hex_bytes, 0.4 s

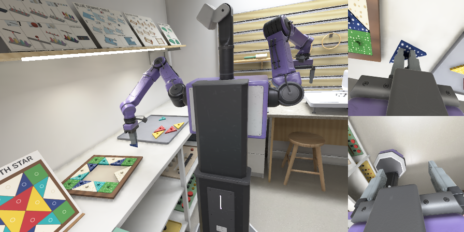R 709 242 1119, 0 100 0, 92 0 -40, 94. L -294 487 1053, 0 100 1, 24 -1 97, 12. Base. Camera 564, -3 32 95, 99 11 0

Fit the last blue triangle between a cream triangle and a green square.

80080080080080080000082332D806803801688FED800800800
